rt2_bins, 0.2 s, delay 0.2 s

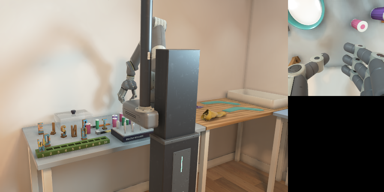R 598 -93 129, 12 9 -99, 3 100 9, 30, tips 0 -28 176, 30 26 178, 0 26 178, -30 26 178. Base. Camera -1005 748 555, 83 -52 -21, -52 -85 2

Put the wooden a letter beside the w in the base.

0 149 89 127 128 128 145 204 128 128 128 128 128 128 128 128 128 128 128 128 128 128 128
